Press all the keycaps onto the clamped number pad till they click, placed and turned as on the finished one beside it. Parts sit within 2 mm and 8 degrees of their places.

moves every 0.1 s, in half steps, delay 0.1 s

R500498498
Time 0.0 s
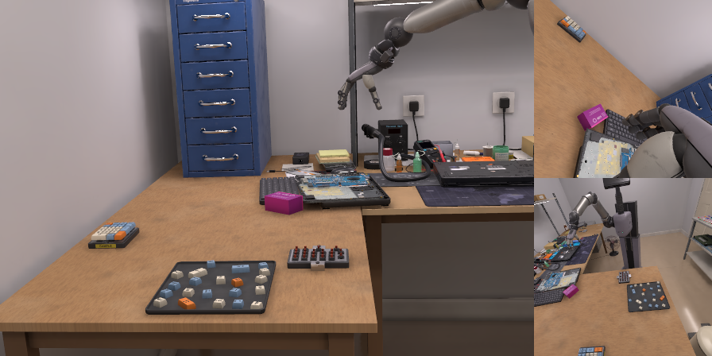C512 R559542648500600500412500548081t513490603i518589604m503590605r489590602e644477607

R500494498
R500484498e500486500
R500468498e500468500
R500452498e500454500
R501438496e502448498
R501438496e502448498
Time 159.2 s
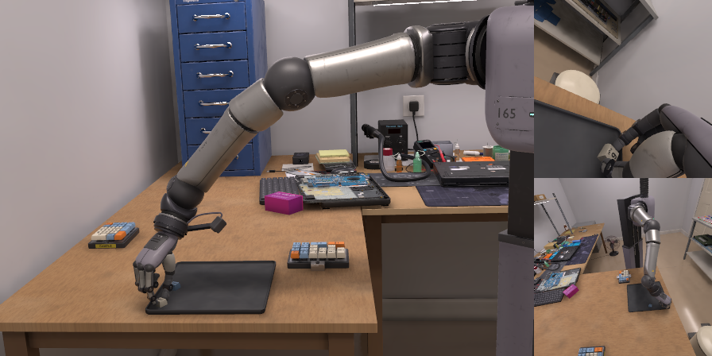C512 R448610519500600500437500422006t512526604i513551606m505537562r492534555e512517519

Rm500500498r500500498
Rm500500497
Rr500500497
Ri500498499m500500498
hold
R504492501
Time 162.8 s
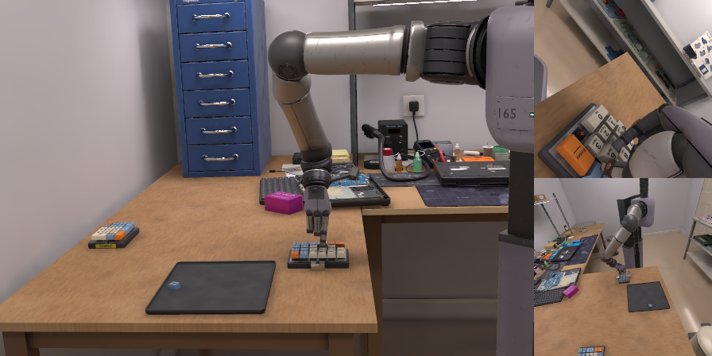C512 R527604572500600500488500401006t513526604i513550605m505537559r492534552e514506548

hold
Rt500501500i500499500
R502498498500498500500t500499500i500499500
R502494498t500498500i500501500
R500490498t500497500i500503500
R500480498t500496500i500505500
R496474497t500495500i500508500m500500501r500500501
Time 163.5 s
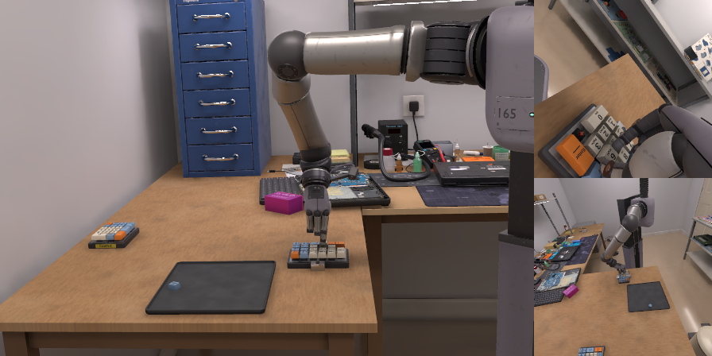C512 R527603572500600500489500401008t513524604i513551605m505537559r492534552e514506547

R480478489500504500500i499507500m500500502r500500502e498482488
R453490476500508500500m500500503r500500503
R413498458500512500500m500500502
R383500443500516500500i500501500
R363498432500520500500m500500501
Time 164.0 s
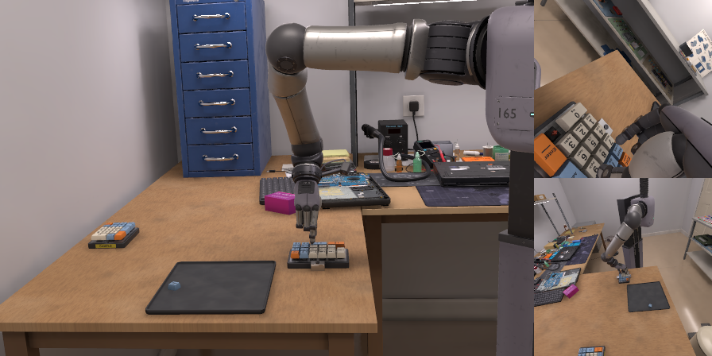C512 R519600569500600500485500401017t513519604i513560605m505537561r492534555e513502543

R357498429500522500500
R355498429500522500500t500499500
R357500431502522502500
R357502431502522502500
R357506431500522502500
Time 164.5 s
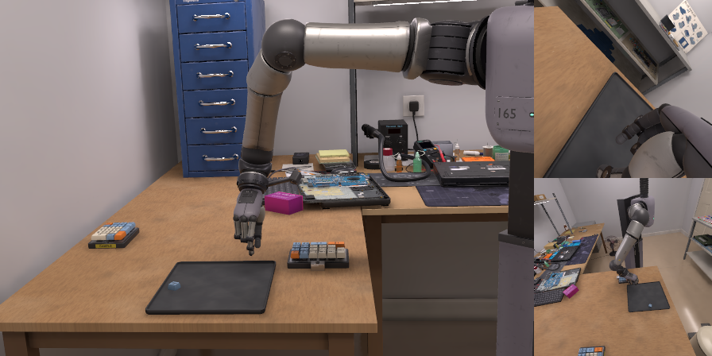C512 R484601553501600500468501405018t513518604i513560605m505537562r492534555e511502532

R357516431500522502500
R363526434500520502500
R391530446500516502500
R425526462500512502500
R462516482
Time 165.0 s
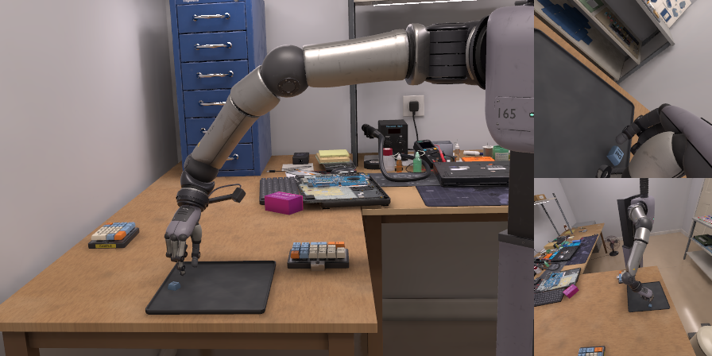C512 R457605540501600500456500410018t513518604i513560605m505537562r492534555e511514530

hold
hold
hold
hold
hold
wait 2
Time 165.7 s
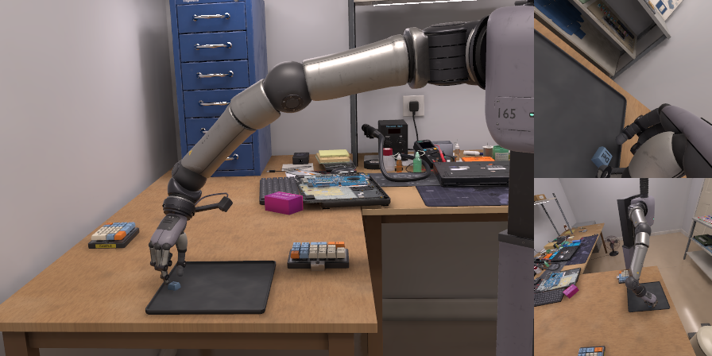C512 R452607538500600500453500412018t513518604i513560605m505537562r492534555e512519531

hold
R502508500t500504500i500496500
R502518502
R502520502t500504500i500496500
R502512500t500503500i500496500
Rt500503500i500496500
R502500498t500503500i500496500
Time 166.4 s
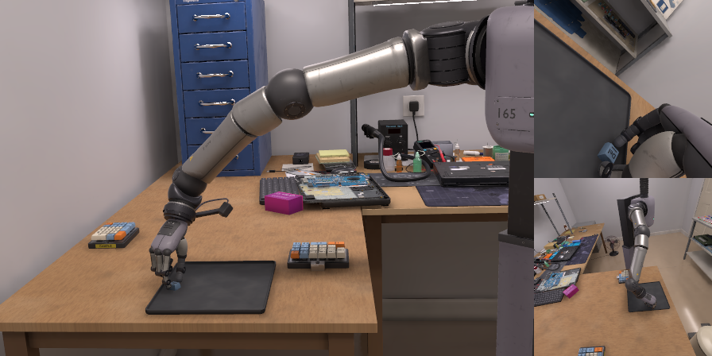C512 R452610538500600500453500412012t513522604i513556605m505537562r492534555e513523532

Rt500503500i500495500
Rt500503500i500495500
Rt500503500i501495500
Rt500502500i500497499
Rt500503499m500500498r500500499
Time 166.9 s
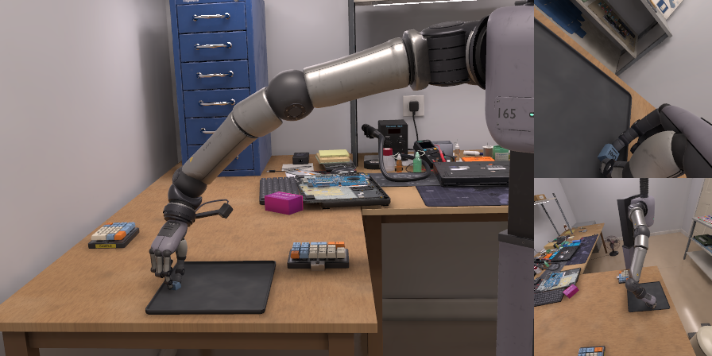C512 R452610538500600500453500412006t513525604i513551606m505537562r492534555e513523532

R502496500m500500497r500500498
R502482500t500505499i501496499
R506466501500498500500i501495499m500500498r500500498
R523454506500486500500
R550452516500470500500e492442499
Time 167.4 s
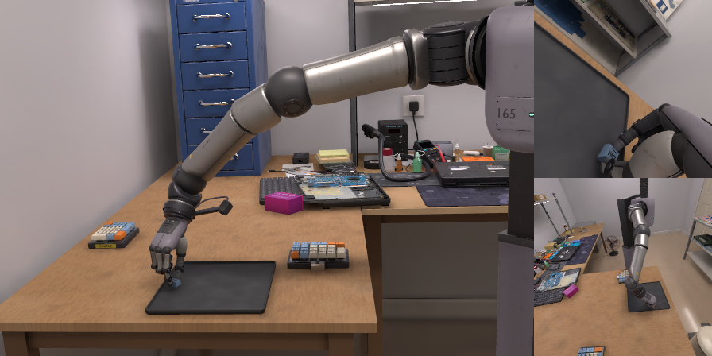C512 R452608539500600500454500411006t513526604i513550605m505537559r492534553e512520532

R586458534500446500500
R616468547500426500500
R635480554500412498500
R641490555500408498500
R643494555500406498500
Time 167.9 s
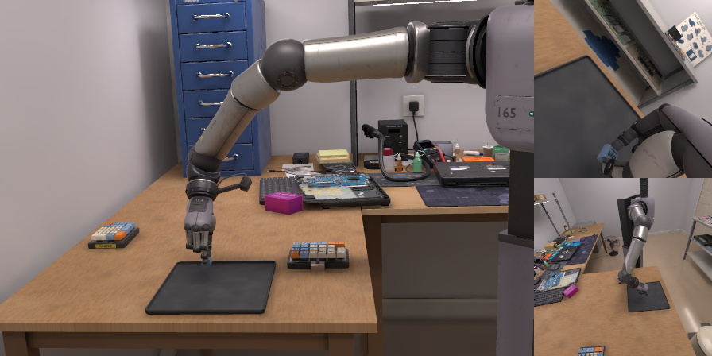C512 R470600546500600501493501400006t513526604i513550606m505537559r492534552e511509531

R645498557498406498500e499492484
R645498557498406498500
R645498557500406498500
R643498557500406498500
R643498557500406498500
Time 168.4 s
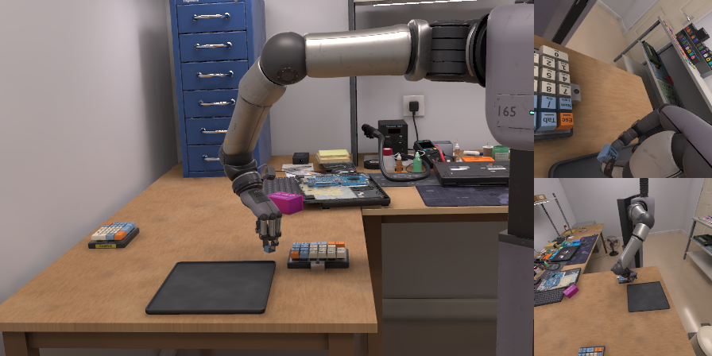C512 R502600558499600500560500420006t513526604i513550606m505537559r492534552e511506526

R643498559500406498500
R639498556500410498500
R612504546502428498500
R578510531502448498500
R542512517502472498500
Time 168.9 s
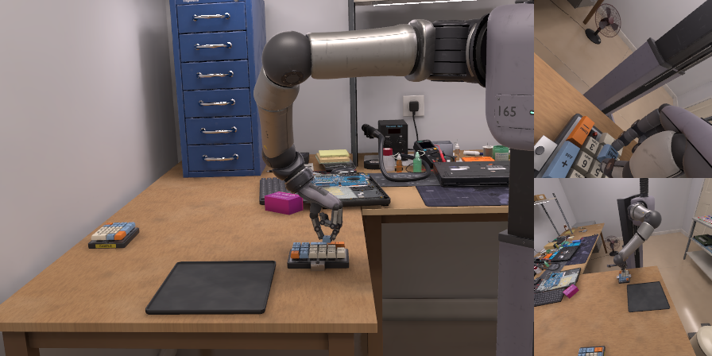C512 R532600569500600499597500474006t513526604i513550606m505537559r492534552e512507518

hold
Rt501504499i500496499m500500499r500500499
hold
hold
R502498500
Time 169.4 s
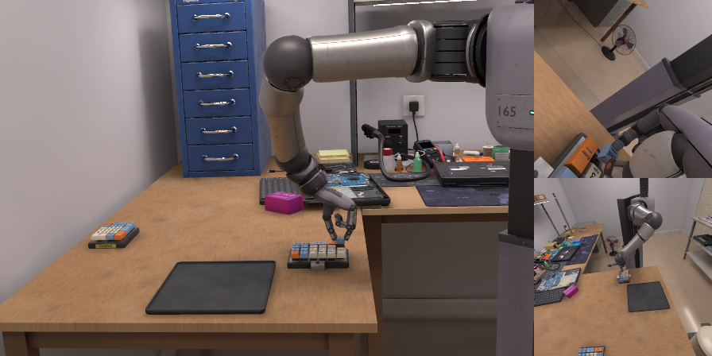C512 R537602571500600500599500486006t513526604i513550606m505537558r492534552e512508516

hold
R502504500500498500500e496494512
R500510498e498496514
R500512498
R500510498
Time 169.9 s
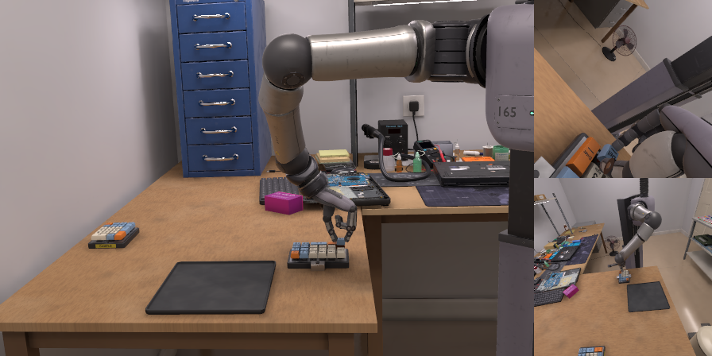C512 R537603571500600500599500487006t513526604i513550606m505537558r492534551e511508518

hold
hold
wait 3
Rt500502500i500498500
R500498498500498500500t500501500i500499500
R500496498t500498500i500501500
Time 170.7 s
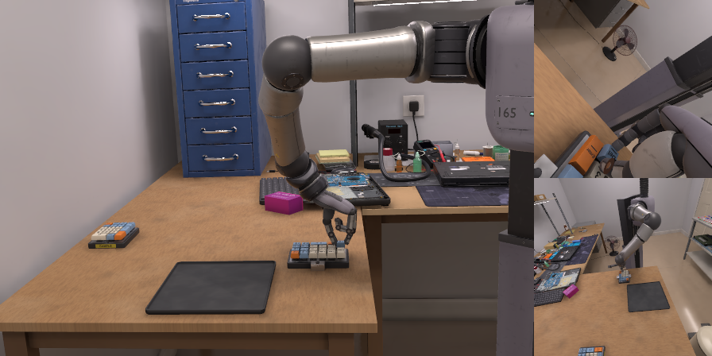C512 R537604571500600500599500487006t513526605i513550606m505537558r492534551e511508518

R502492498t500497500i500503500
R502482500t500496500i499504500
R500472500500502500500t500498500i499505500m500500501
R496474501500518500500t500501500m500500502r500500502
R489480504501538496500t500501500m500499503r500500503
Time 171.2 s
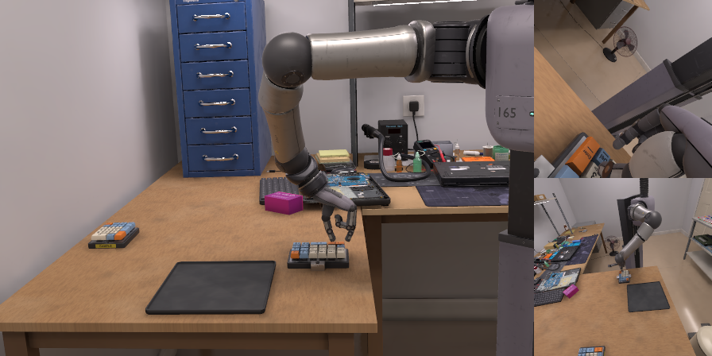C512 R537601571500600500599500488012t513522605i512554606m505537558r492534551e512506518

R477490506501566494500r500500503
R468494511502590490500m500500502
R464498512500606490500i501500500r500500501
R463498514498610489500
R463498514495612491500i500499499m500500501r500500501
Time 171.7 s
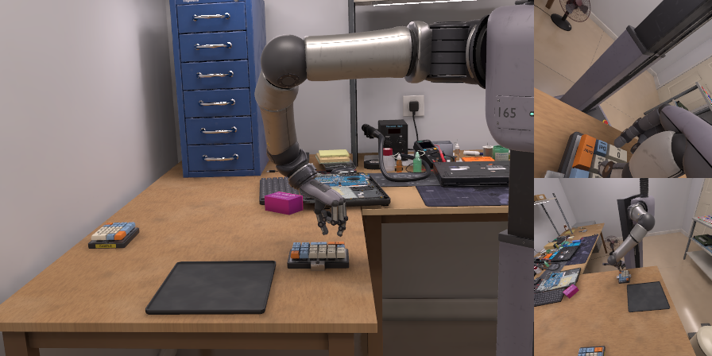C512 R531599573506600499580495440012t513523605i512556606m505537562r492534555e511508529

R463498514493612491500
R463498514493612491500e521496596
R463498514491612493500
R465498515491612494500
R465498515488612498500
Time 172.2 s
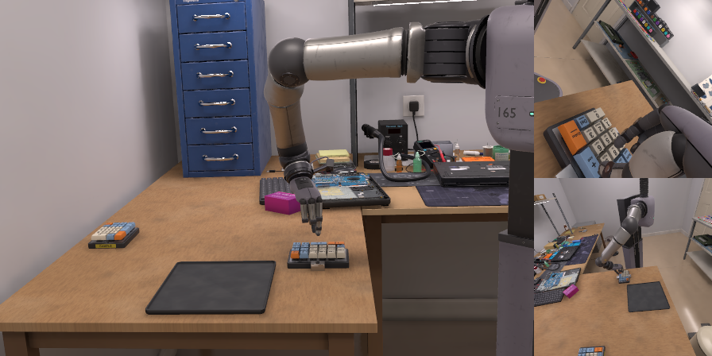C512 R523599576508599488506488401011t513523605i513555605m505537563r492534556e515509550

R466500513488612500500
R468500511490608500500
R476500510492586501500
R485498508494560501500
R491498503498532502500
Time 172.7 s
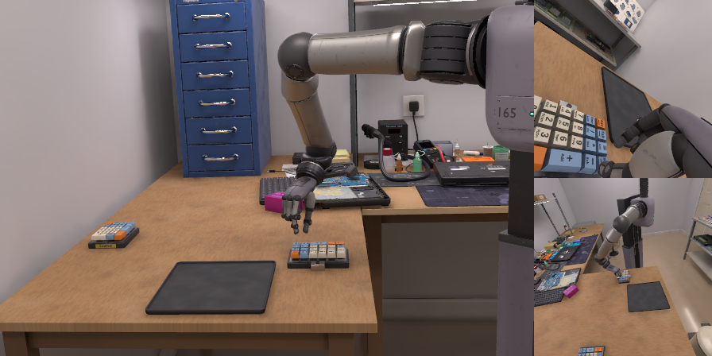C512 R515599579495598479432481429011t513523605i513555605m505537563r492534556e519506560

hold
hold
hold
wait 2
R501498496
hold
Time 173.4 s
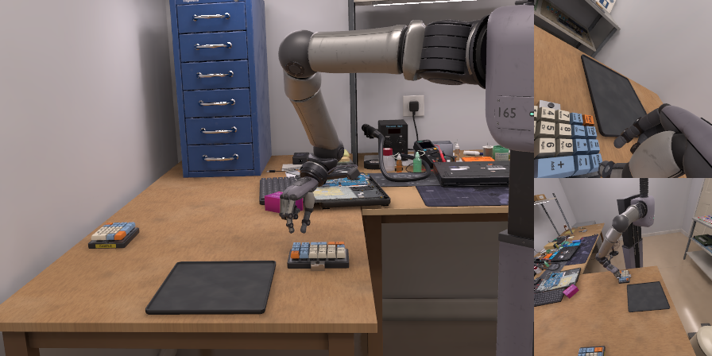C512 R514599580491597479423479439011t513523605i513555605m505537563r492534556e519506560

R499500496
hold
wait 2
R502498498i500501500
Rt512506500i500510501m500500502r500500501
Rt533520493i500530498m498510527r499500515
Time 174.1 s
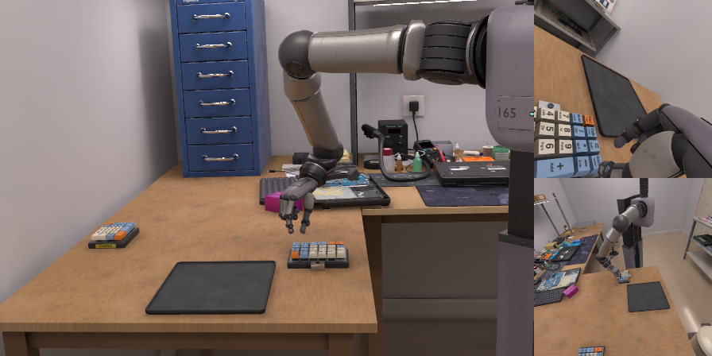C512 R514599579491597479423479439011t513523605i513555605m505537563r492534556e519506560

Rt541536480i502550487m496546543r497519539
Rt529546467i508550478m498583524r495562539
Rt502547463i509531482m500580494r494584510
Rt489532475i507514489m502547479r496566487
Rt492515488m501509493r499523489
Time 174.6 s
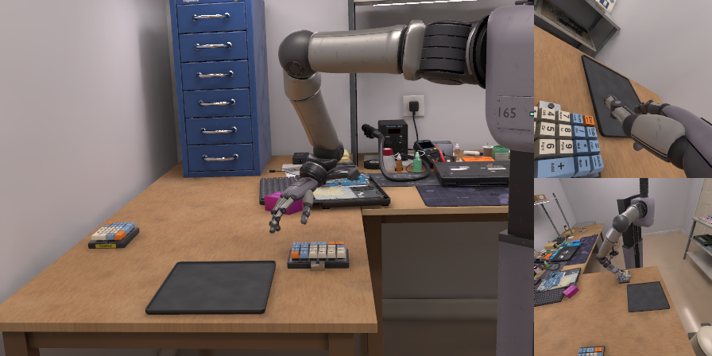C512 R514599579491597479423479439027t556578569i520615587m503620594r486604596e519506560

Rt496502499i498492507m500495504r500503497
Rt498489508i493468521m500461517r501479512
Rt492476511i492440521m500426500r503442508
Rt482466507i496435510m502426472r506424479
Rt474464497i499458501m503455460r505444457
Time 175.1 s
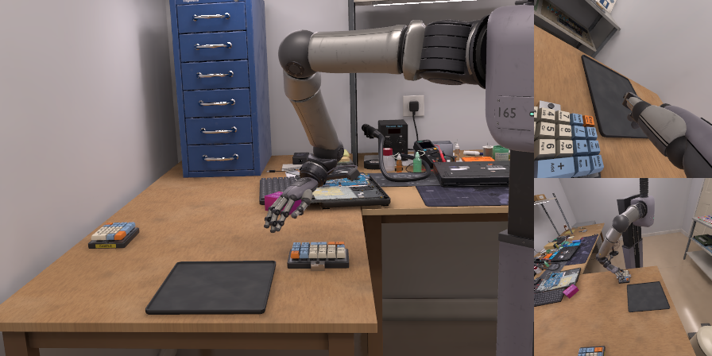C512 R514599579491597479423479439000t545576572i515587605m503582605r486589600e519506560

Rm502486473r503478462
Rt488485498i500496499
Rt494493498i501497499m500499495r500500494
R500500498t497498498i501497499
R500508500t499499499i500498499
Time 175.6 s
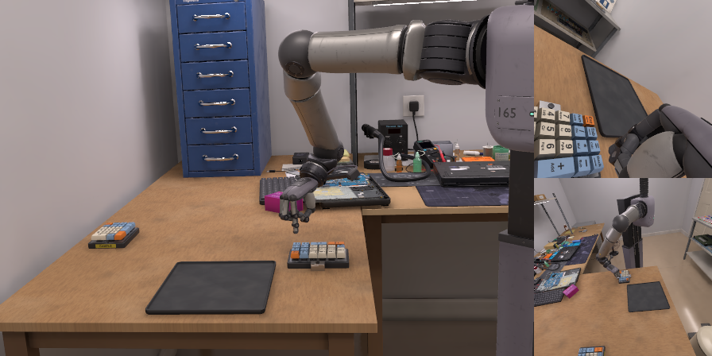C512 R514599579491597479423479439000t520539570i514543605m505537565r491534557e519506560

R502518500t499499498m500500499
R502522500
R502522500
R500516498
R500512498
